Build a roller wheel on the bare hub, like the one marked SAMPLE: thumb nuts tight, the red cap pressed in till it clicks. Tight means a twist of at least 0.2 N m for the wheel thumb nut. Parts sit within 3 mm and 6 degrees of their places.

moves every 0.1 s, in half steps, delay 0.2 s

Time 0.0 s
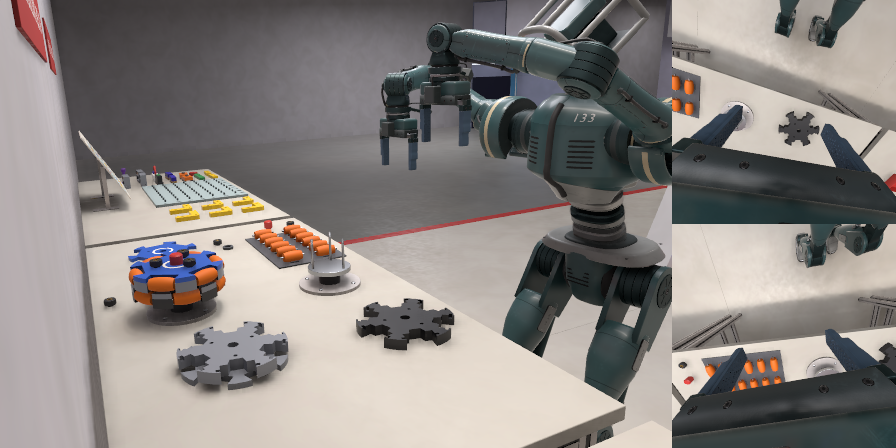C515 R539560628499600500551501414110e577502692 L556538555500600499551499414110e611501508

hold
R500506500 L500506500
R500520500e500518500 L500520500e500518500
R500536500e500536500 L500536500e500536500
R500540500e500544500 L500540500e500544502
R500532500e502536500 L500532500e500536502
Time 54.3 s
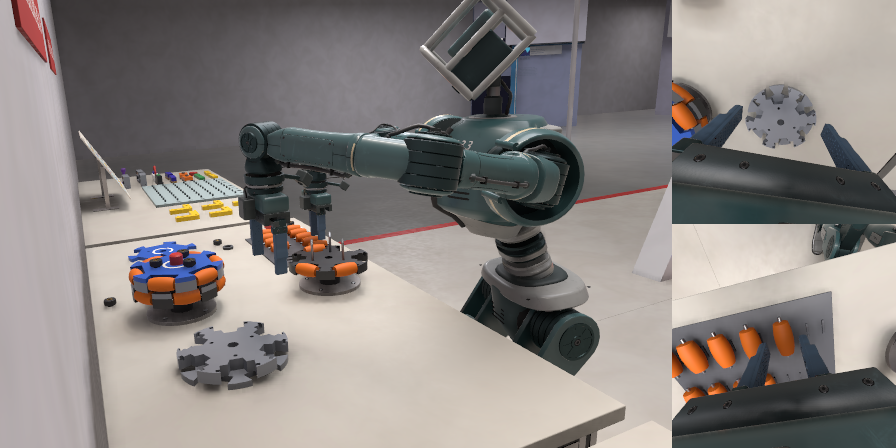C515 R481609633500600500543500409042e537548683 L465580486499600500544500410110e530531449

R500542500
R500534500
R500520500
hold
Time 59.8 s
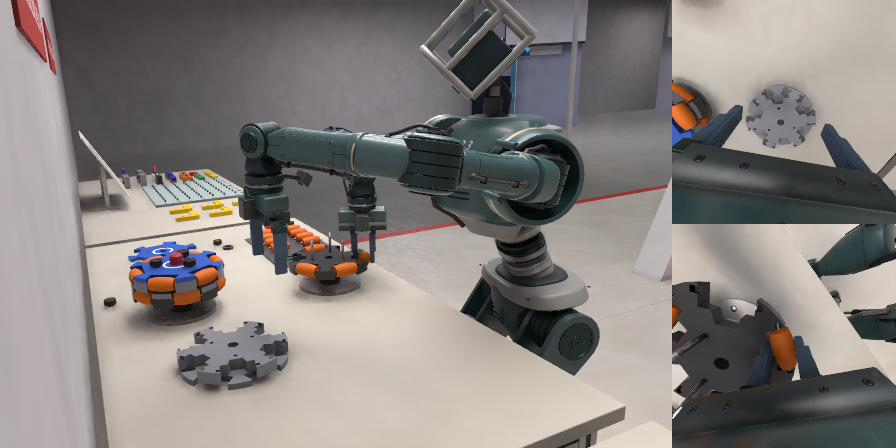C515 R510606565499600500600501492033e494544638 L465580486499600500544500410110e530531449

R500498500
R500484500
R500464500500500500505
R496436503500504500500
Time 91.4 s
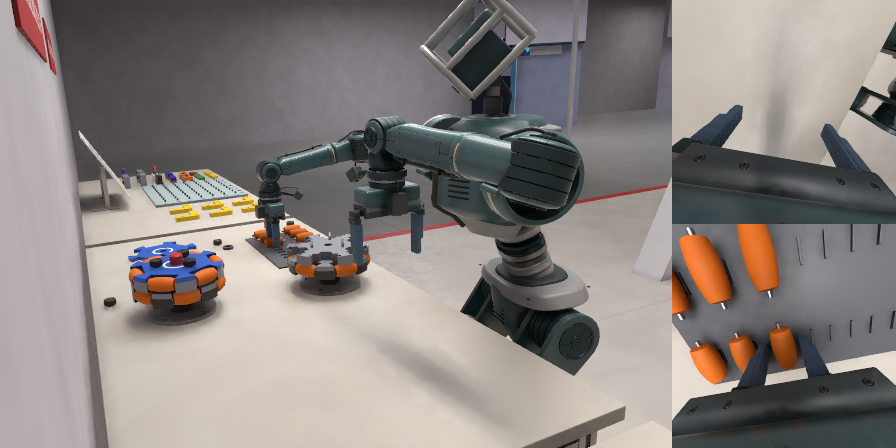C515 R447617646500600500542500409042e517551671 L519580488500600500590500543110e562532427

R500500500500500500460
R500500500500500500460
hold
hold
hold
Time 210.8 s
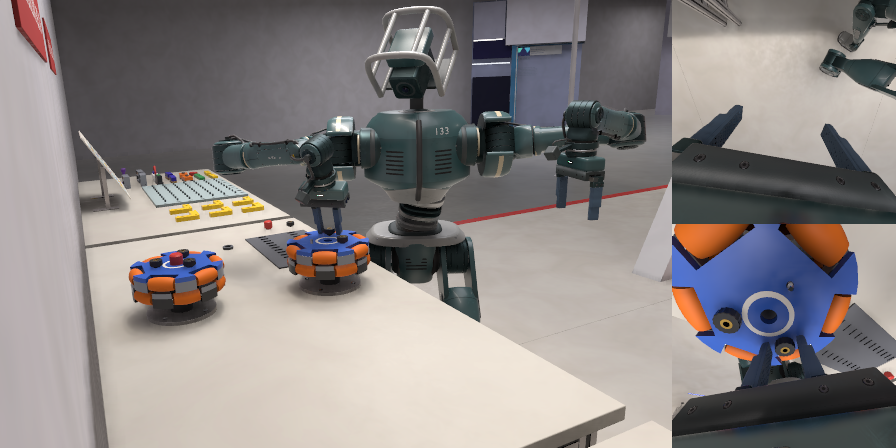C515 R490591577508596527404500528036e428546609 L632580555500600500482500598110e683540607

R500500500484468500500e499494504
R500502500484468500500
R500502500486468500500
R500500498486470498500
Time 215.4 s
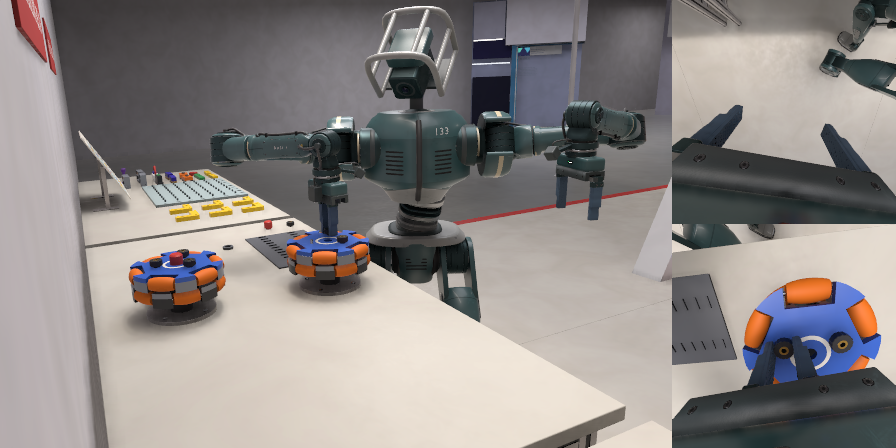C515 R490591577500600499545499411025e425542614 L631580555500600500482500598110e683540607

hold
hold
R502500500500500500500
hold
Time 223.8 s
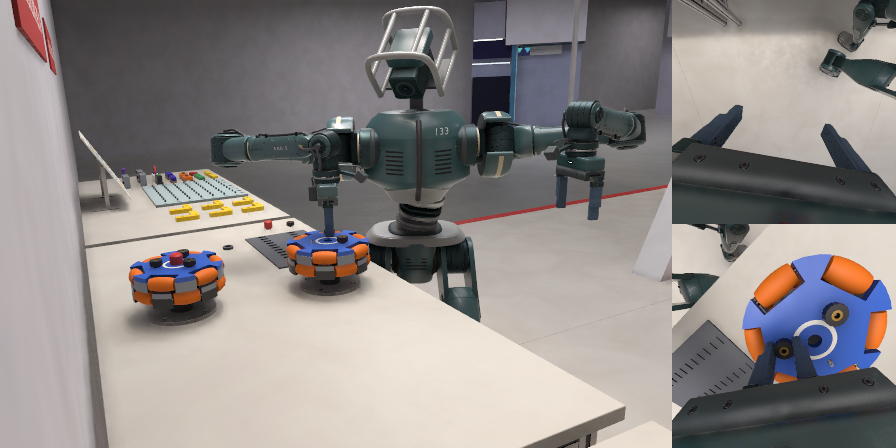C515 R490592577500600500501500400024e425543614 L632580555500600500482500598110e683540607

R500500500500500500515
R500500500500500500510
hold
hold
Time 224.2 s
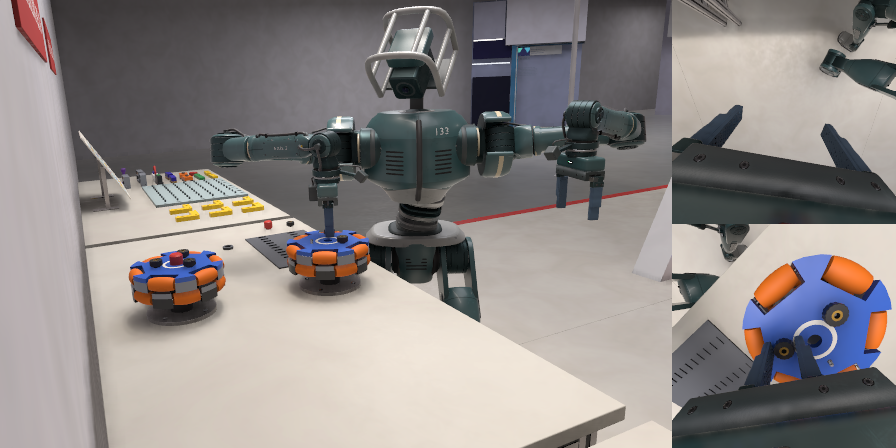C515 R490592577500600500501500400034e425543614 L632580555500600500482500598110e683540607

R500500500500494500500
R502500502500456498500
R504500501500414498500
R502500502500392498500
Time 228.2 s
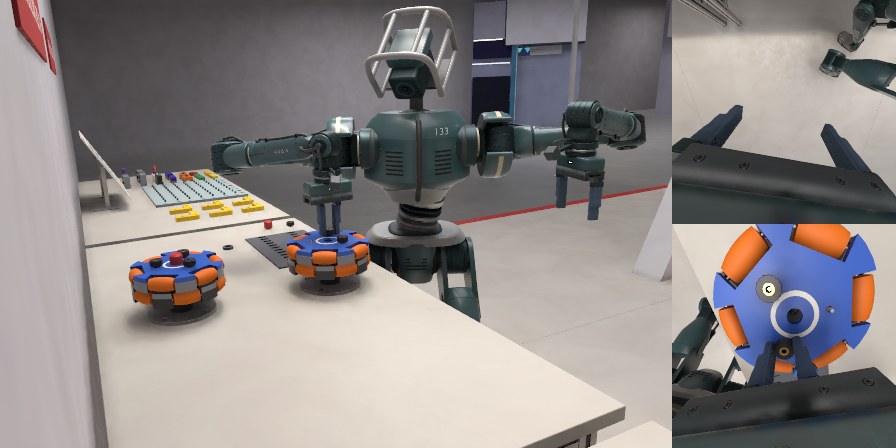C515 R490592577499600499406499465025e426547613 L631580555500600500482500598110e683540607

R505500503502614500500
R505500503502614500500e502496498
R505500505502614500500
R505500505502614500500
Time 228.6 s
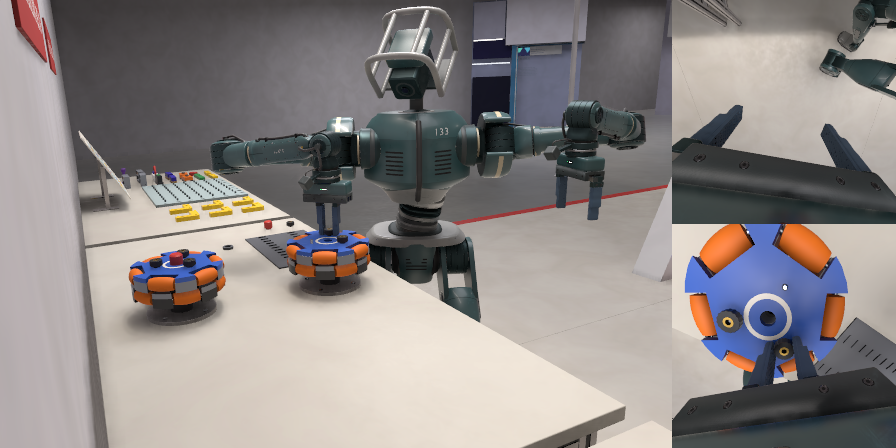C515 R490592577499600499411500546025e425547613 L631580555500600500482500598110e683540607

R507500503502614500500e503496495
R507500503502614500500
R507500503504614499500
R507500503504614499500e502490498
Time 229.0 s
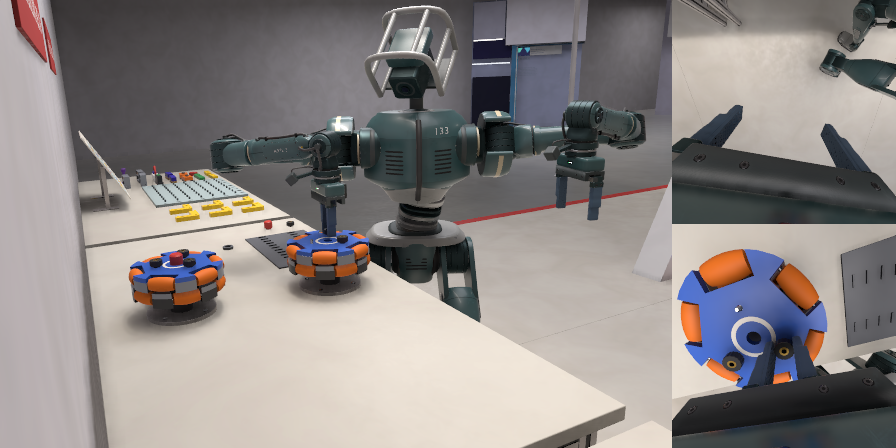C515 R490592577499600499474501596025e425546614 L631580555500600500482500598110e683540607

R507500503504614499500
R507500503502614500500
R507500503502614500500
R506500501502614498500
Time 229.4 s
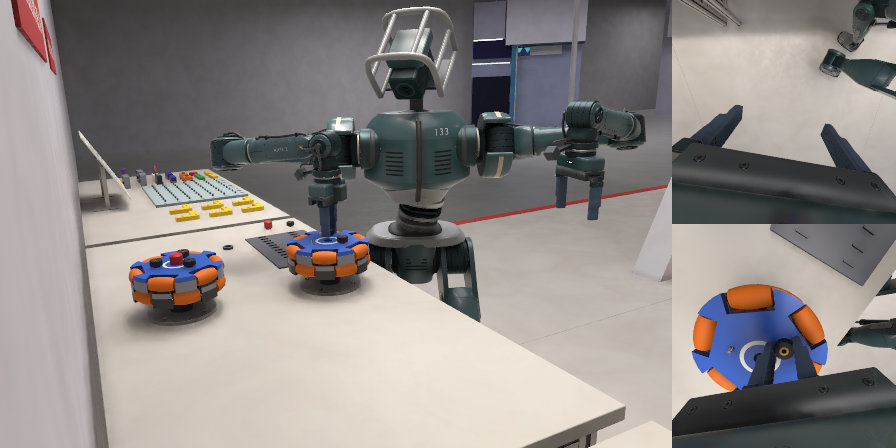C515 R490592577499600500553501585025e425545614 L631580555500600500482500598110e683540607

R506500501502614498500
R506500501502614498500e502492500
R506500501502614498500
R506500501502614498500
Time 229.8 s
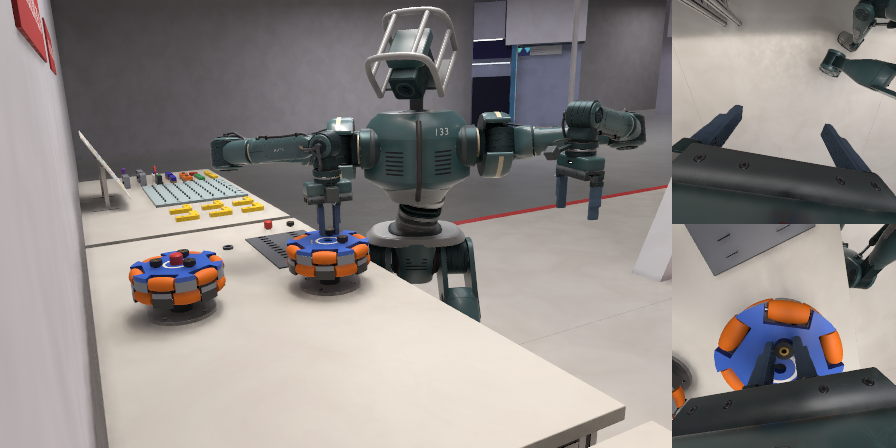C515 R490592577499600500598501518025e425545614 L631580555500600500482500598110e683540607

R504500501502614498500
R504500501502614498500
R504500501502614498500
R504500501502614498500e500494502
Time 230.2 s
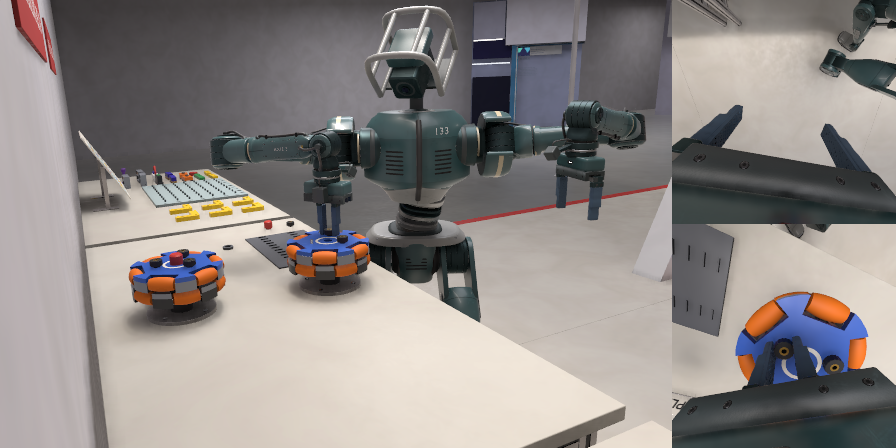C515 R490592577500600500580500440025e425544614 L632580555500600500482500598110e683540607

R504500501502614500500
R504500501502590500500
R504500501502546500500
hold
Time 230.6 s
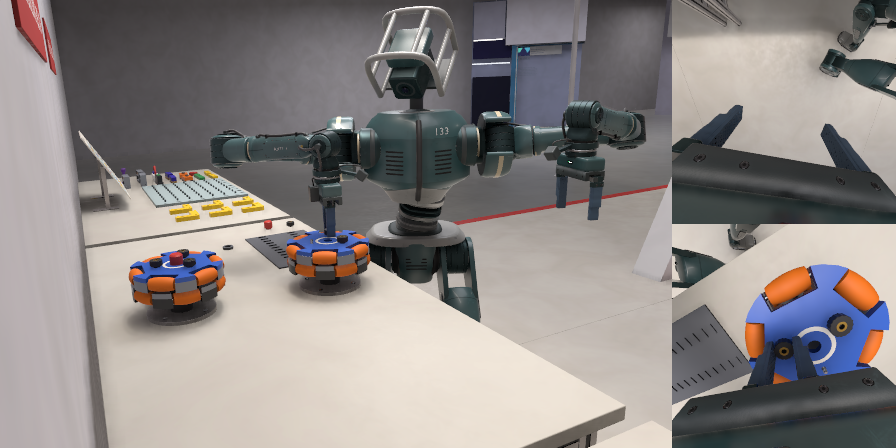C515 R490592577500600499512499401025e425543614 L631580555500600500482500598110e683540607

hold
R500500500500500500500
hold
hold
hold
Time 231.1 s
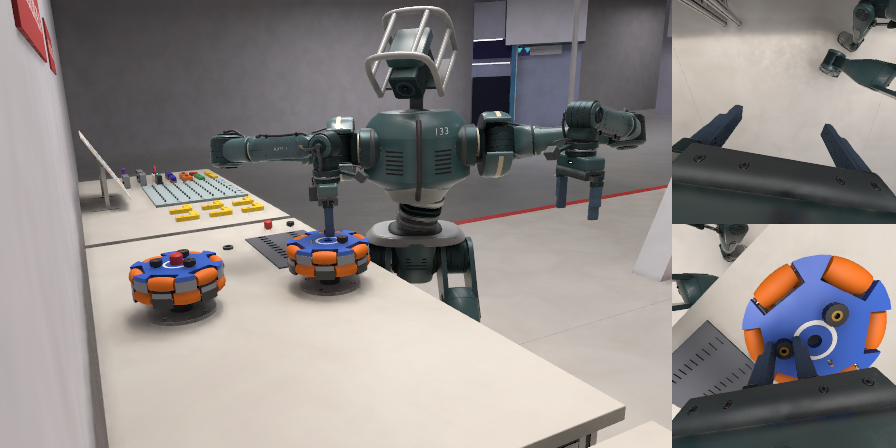C515 R490592577500600499501499400025e425543614 L631580555500600500482500598110e683540607

R502500500500500500515
R502500500500500500509
R500500500
hold
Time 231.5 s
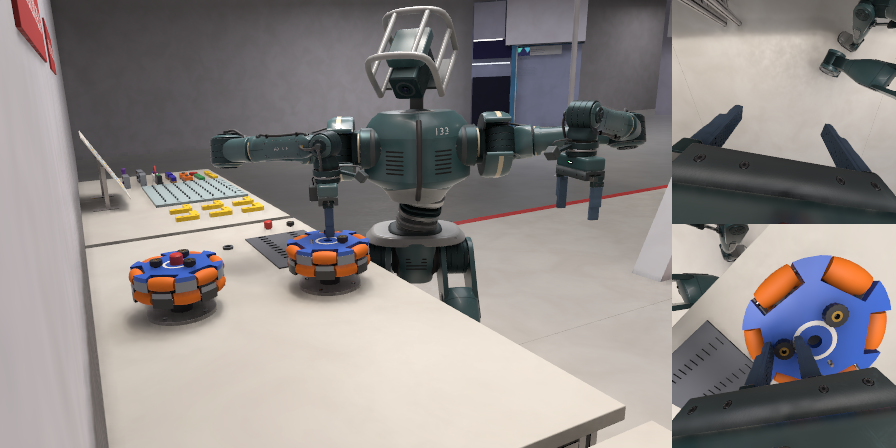C515 R491592577500600499501499400034e425543614 L632580555500600500482500598110e683540607

R500500500500498500500
R500500502502464500500
R502500502502420498500
R502500502500394498500
R500500502498388498500
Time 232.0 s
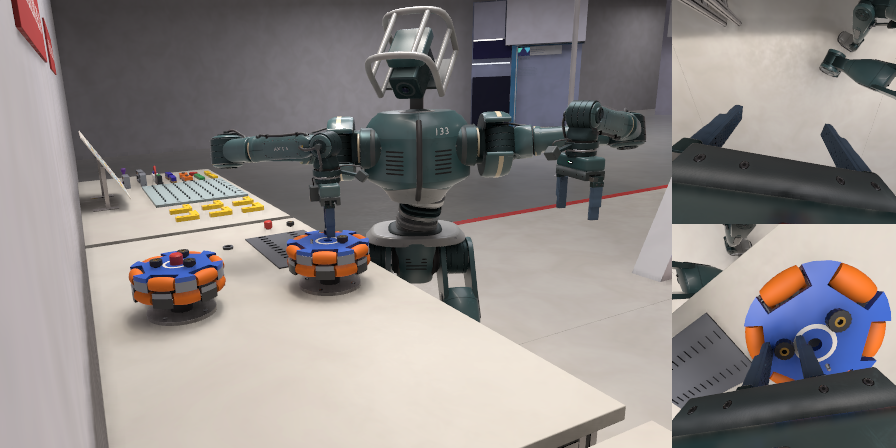C515 R490592577500600500519500402034e425543614 L632580555500600500482500598110e683540607

R500500500498388500500e500496500
R500500500500388500500
R500500500500386500500
R500500500500386498500
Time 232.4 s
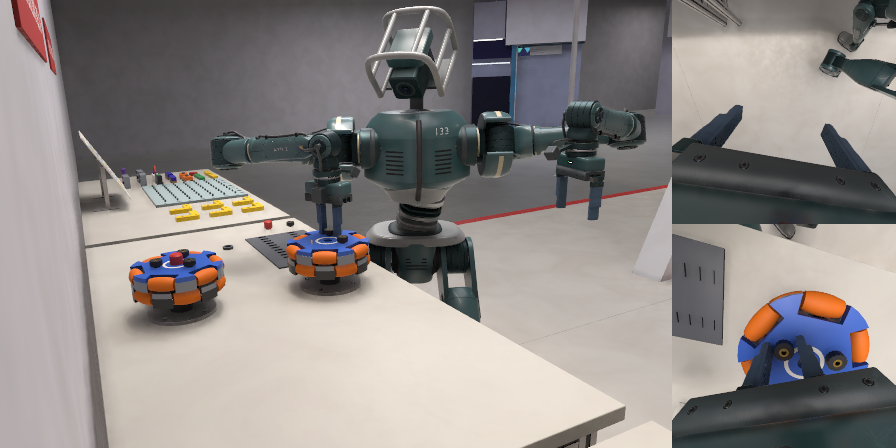C515 R491592577500600500584499446034e425544614 L632580555500600500482500598110e683540607

R500500500500386500500
R500500500500388500500
R500500500498388500500e502500498
R500500500498386498500
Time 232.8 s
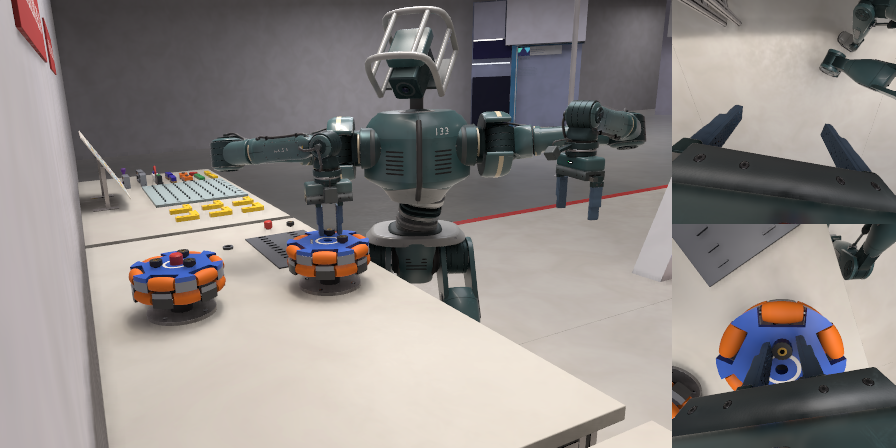C515 R491592577500600501596500526034e425545613 L632580555500600500482500598110e683540607

R500500500500386498500
R500500500500388500500
R500500500498388500500e500498500
R500500500498386500500
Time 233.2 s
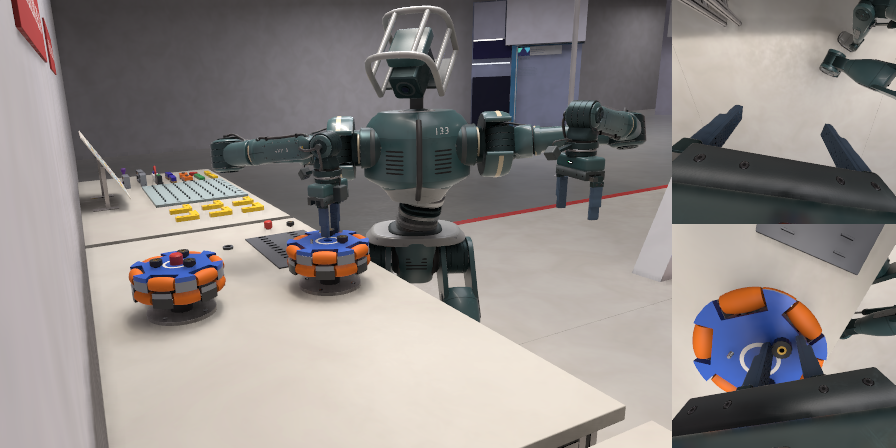C515 R491592577500600501546499589034e426546613 L632580555500600500482500598110e683540607

R500500500500386500500
R500500500500388500500
R500500500500388498500
R500500500500386498500e500496502
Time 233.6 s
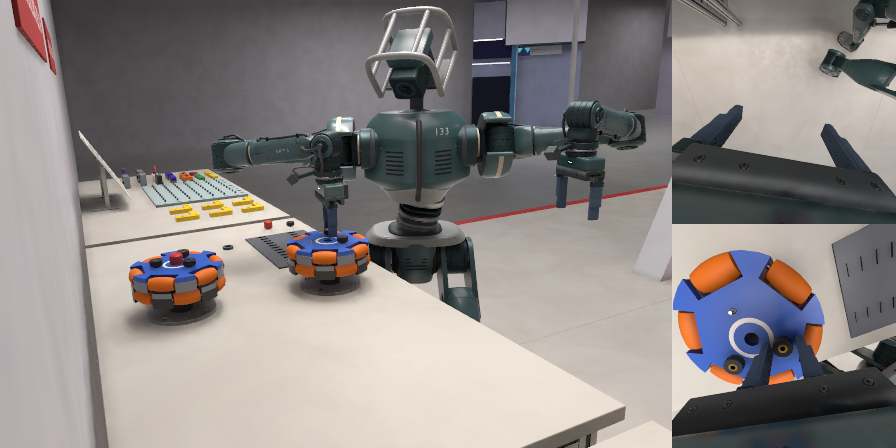C515 R491592577499600500465499594034e426546613 L632580555500600500482500598110e683540607

R500500498498386500500
R500500498498388500500
R500502500500388498500
R500500500500388498500
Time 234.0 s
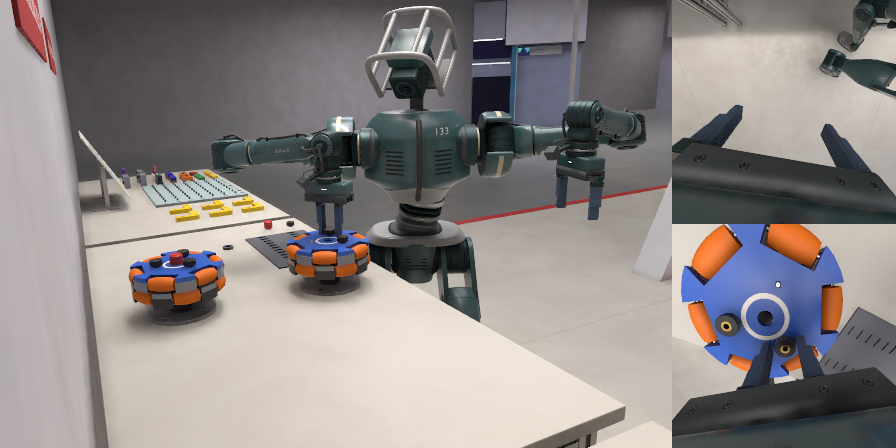C515 R491592577499600499407499538034e426546613 L632580555500600500482500598110e683540607

R500500500500388500500
R500500502498390500500e500500502
R500500500500424498500
R500500500500468498500
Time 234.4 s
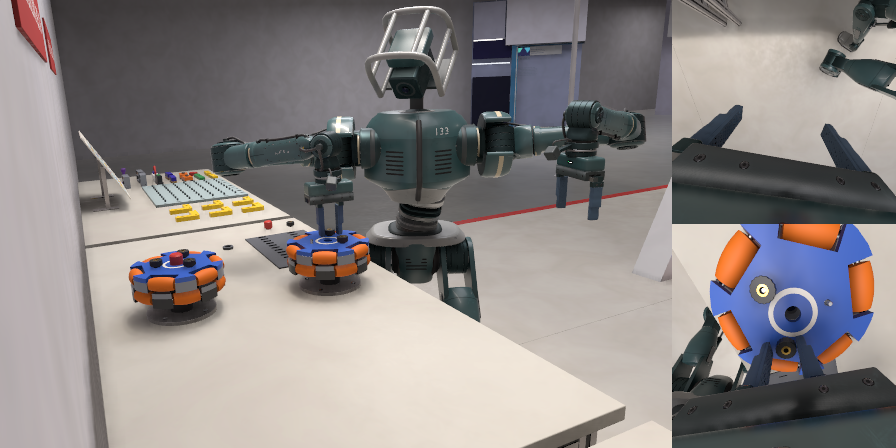C515 R491592577499600500409499458034e426548613 L632580555500600500482500598110e683540607

R500500500
hold
R500500500500500500466
hold
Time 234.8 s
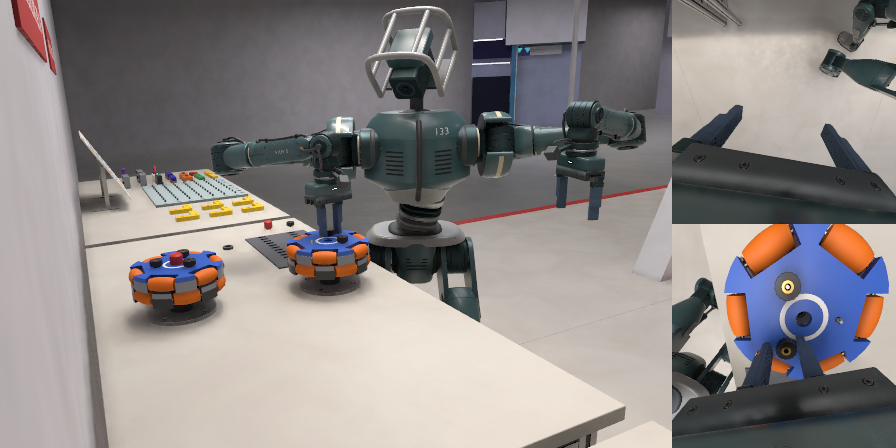C515 R491592577500600499422500438034e425548613 L632580555500600500482500598110e683540607

hold
hold
R505500503500502500500
R505500503500536500500
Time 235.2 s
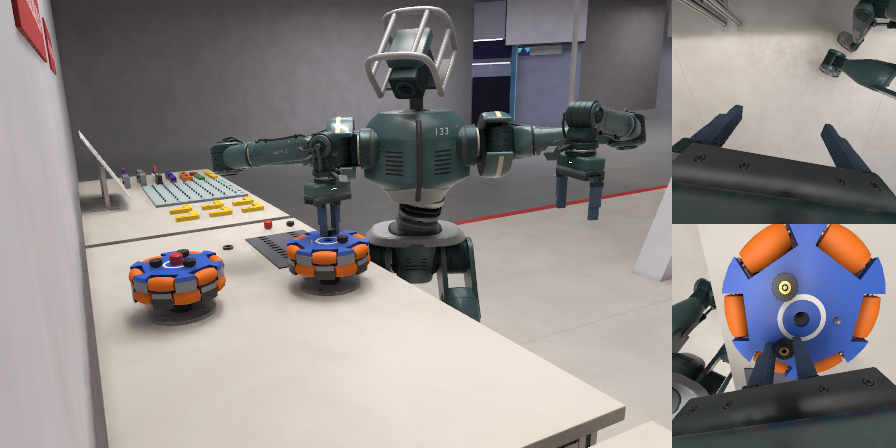C515 R490592577500600499422499438025e425548613 L631580555500600500482500598110e683540607

R505500503502578500500
R505500503502602500500
R505500503502608502500e501494496
R505500503502610502500
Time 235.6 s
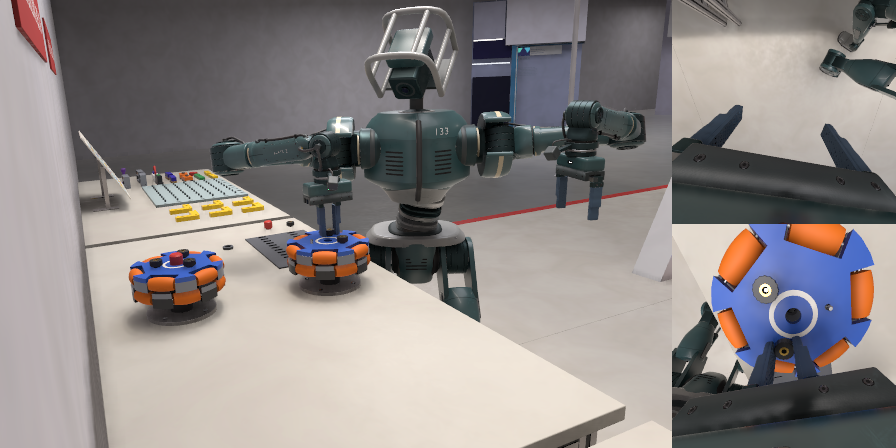C515 R490592577500600499405499470025e425548613 L631580555500600500482500598110e683540607

R505500503502610500500
R505500505502610500500
R505500505502610500500e500494500
R505500505504610499500
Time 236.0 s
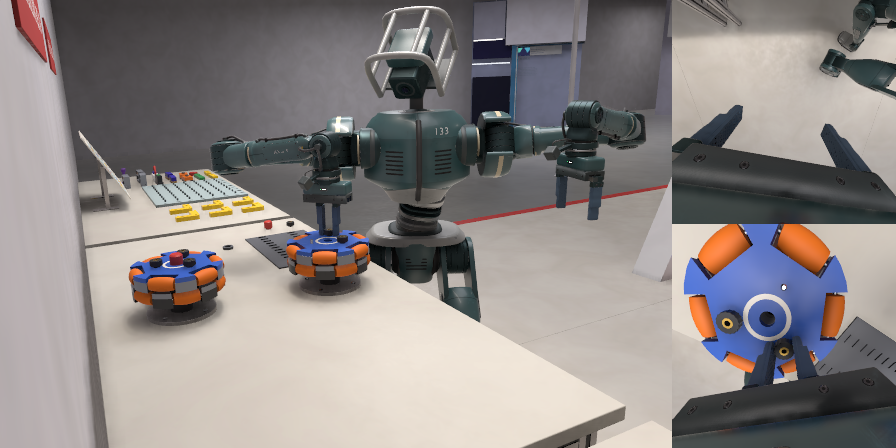C515 R490592577499600499412500547025e425547613 L631580555500600500482500598110e683540607

R507500503504610499500
R507500503504610499500
R507500503502610500500
R507500503504610499500e502490498
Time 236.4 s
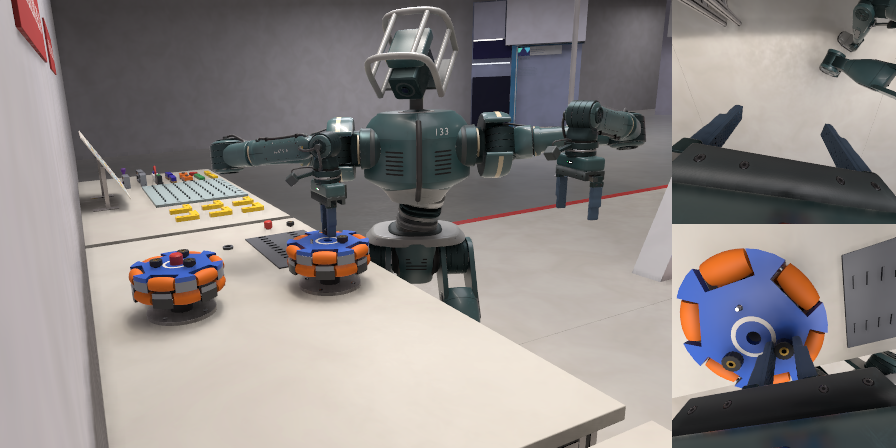C515 R490592577499600499472501596025e425547613 L631580555500600500482500598110e683540607

R507500503504610499500
R507500503502596500500
R507500503502580498500
R507500503502572498500
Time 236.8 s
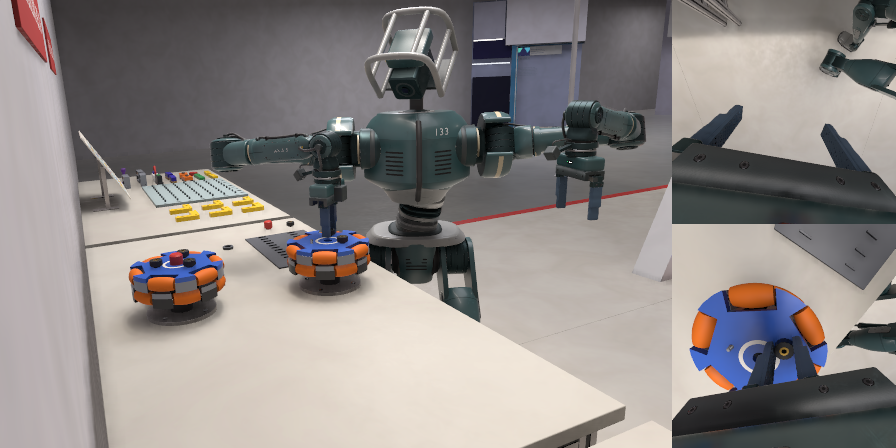C515 R490592577499600500549501587025e425545613 L631580555500600500482500598110e683540607

R506500501502570498500
R506500501502570498500
R506500501502568498500
R506500501502556498500
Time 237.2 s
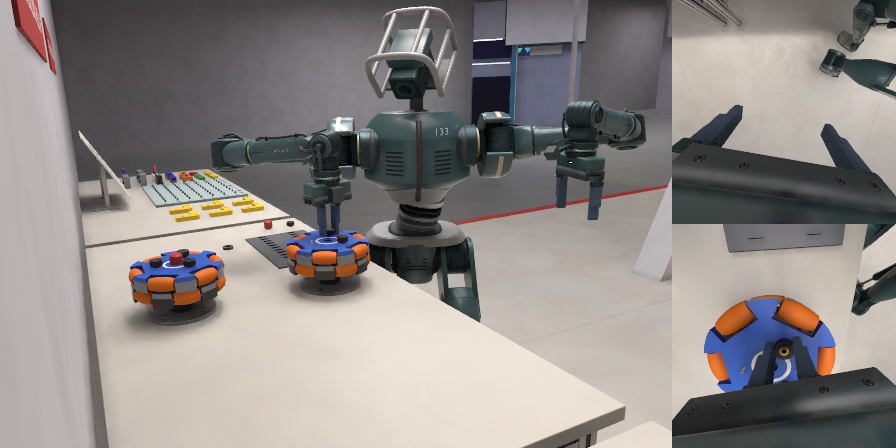C515 R490592577499600500585501552025e425545614 L631580555500600500482500598110e683540607

R506500501502538498500
R506500501502528498500
R500500500500494500500
hold
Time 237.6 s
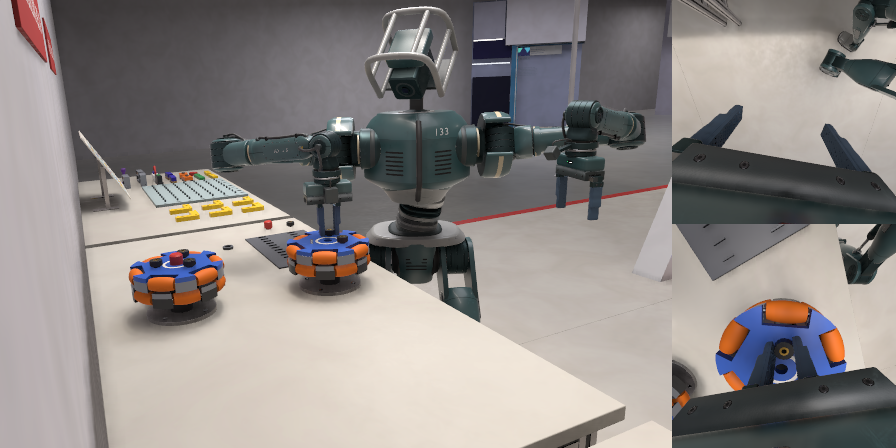C515 R490592577499600500598501521025e425546613 L631580555500600500482500598110e683540607

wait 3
R502500500500502500500
R500500500500504500500
R500500500500508500500
R500500500500510500500
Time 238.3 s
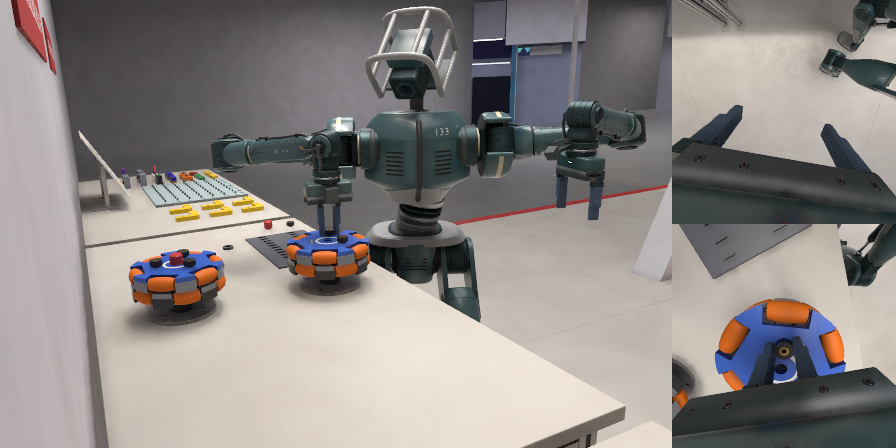C515 R490592577499600500597501525025e425546613 L632580555500600500482500598110e683540607

hold
R500500500500506500500
hold
R500500500500504500500
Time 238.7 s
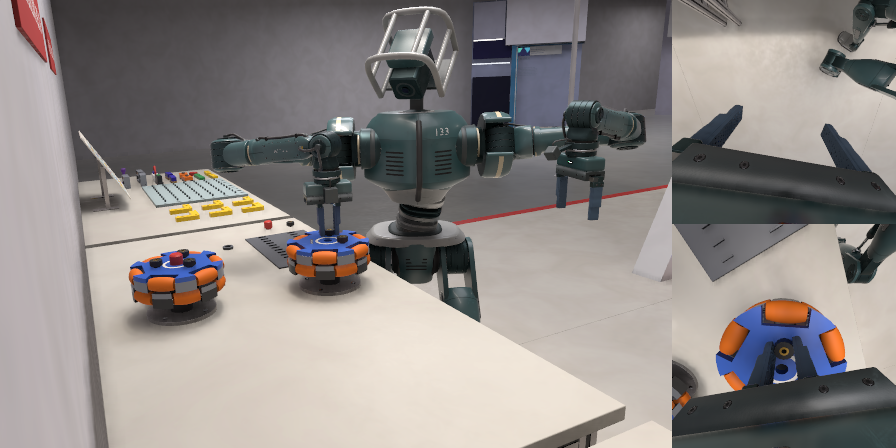C515 R490592577499600500598501521025e425546614 L632580555500600500482500598110e683540607

R500500500500504500500
R500500500500506500500
hold
hold
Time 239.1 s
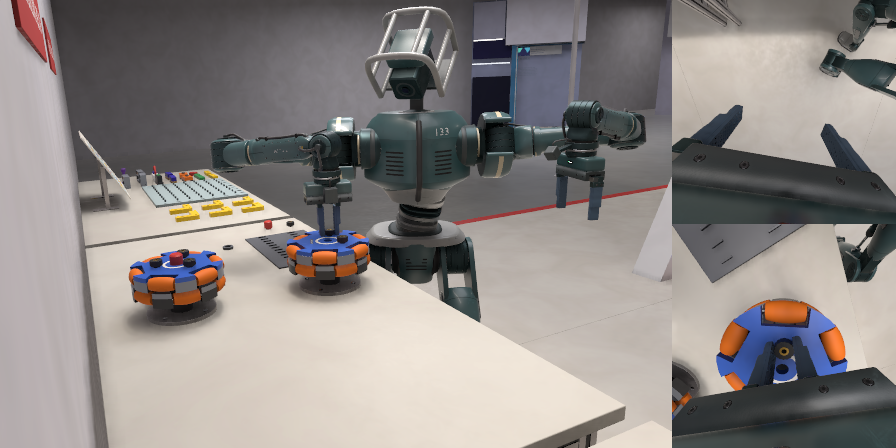C515 R490592577499600500598501520025e425546614 L632580555500600500482500598110e683540607

R500500500500504500500
R500500500500506500500
hold
hold
R500500500500504500500
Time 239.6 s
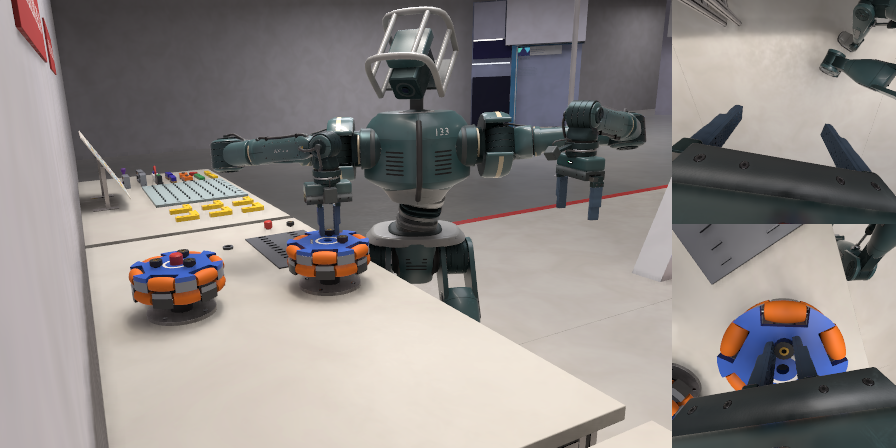C515 R490592577499600500598501518025e425546614 L632580555500600500482500598110e683540607

R500500500500506500500
hold
R500500500500506500500
hold
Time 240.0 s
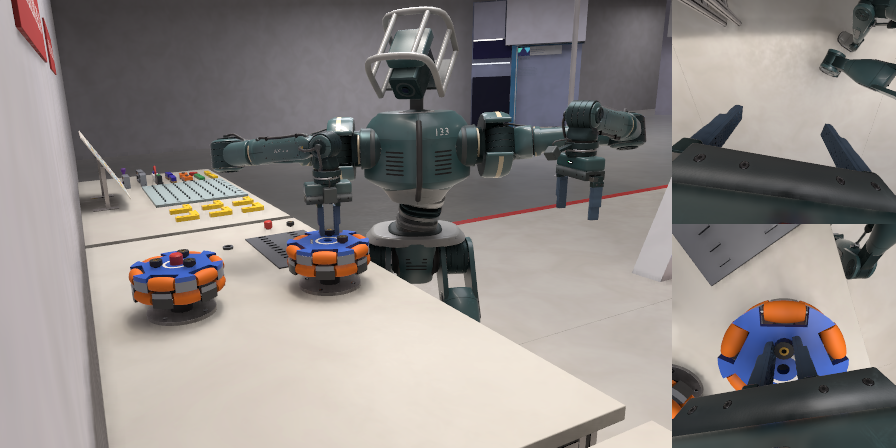C515 R490592577499600500599501516025e425546614 L632580555500600500482500598110e683540607

R500500500500506500500
R500500500500506500500
R500500502500508500500
R500500502500510500500
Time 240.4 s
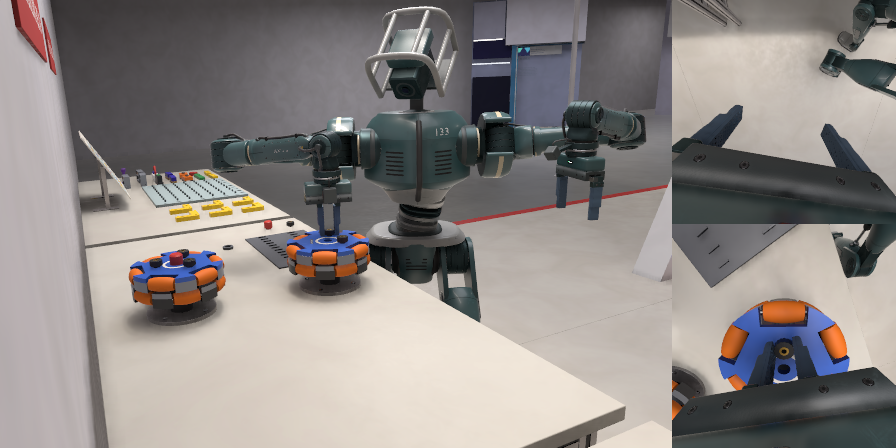C515 R490592577499600500599501514025e425546614 L632580555500600500482500598110e683540607

R500500502500510500500
R500500500500510500500
R500500500500510500500
R500500500500508500500
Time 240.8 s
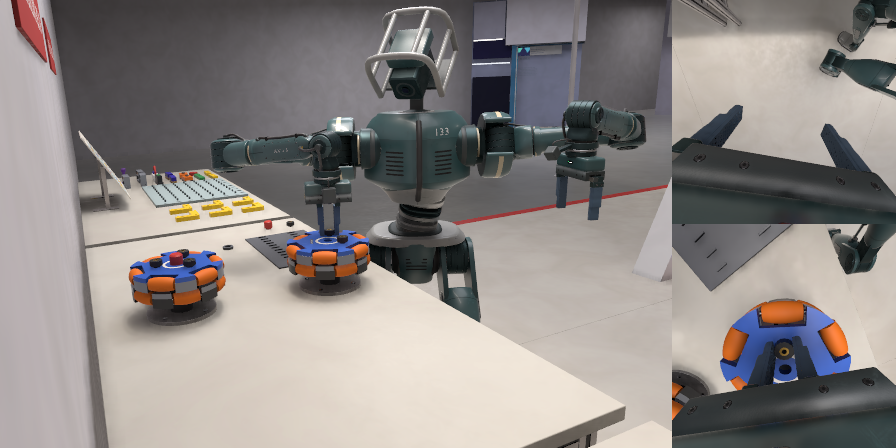C515 R490592577499600500600501509025e425546614 L632580555500600500482500598110e683540607

R500500500500508500500
R500500500500508500500
R500500500500510500500
R500500500500510500500
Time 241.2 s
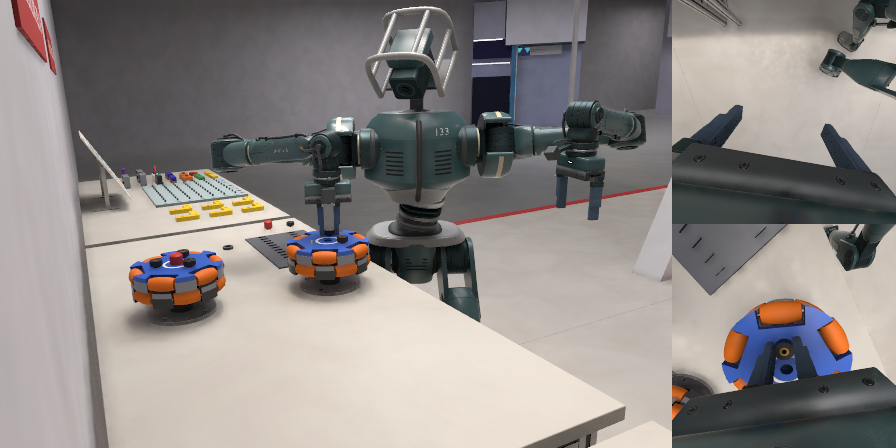C515 R490592577499600500600501504025e425546614 L632580555500600500482500598110e683540607

R500500500500508500500
R500500500500508500500
R500500500500508500500
hold
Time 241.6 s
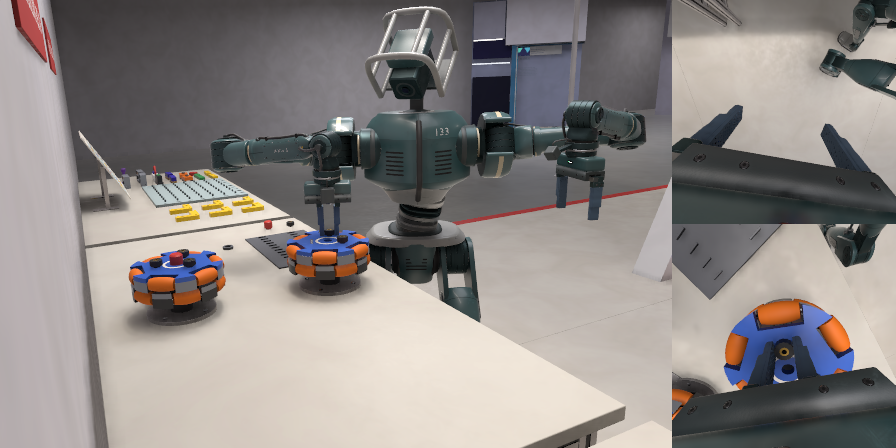C515 R490592577499600500600501499025e425546614 L632580555500600500482500598110e683540607

hold
R500500500500508500500
R500500500500514500500
R500500500500514500500
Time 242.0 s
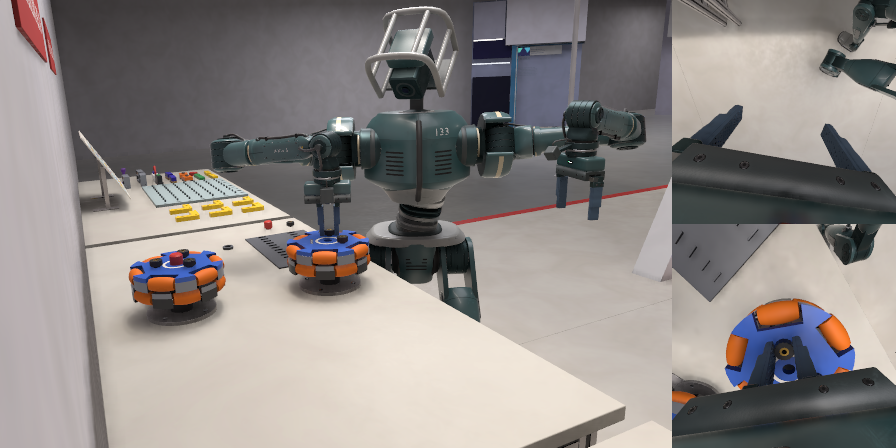C515 R490592577499600500600501496024e425546614 L632580555500600500482500598110e683540607

R500500500500514500500
R500500500500516500500
R500500500500516500500
R500500500500512500500
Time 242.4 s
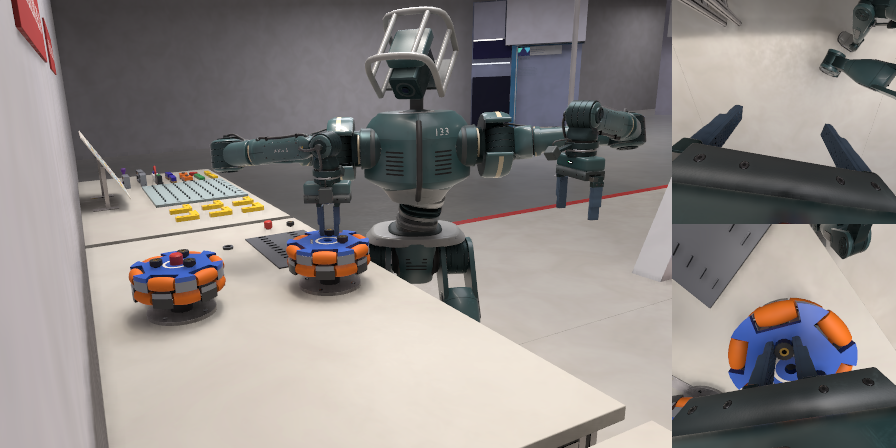C515 R490592577499600500599501487024e425546614 L632580555500600500482500598110e683540607

R500500500500498500500
hold
hold
hold
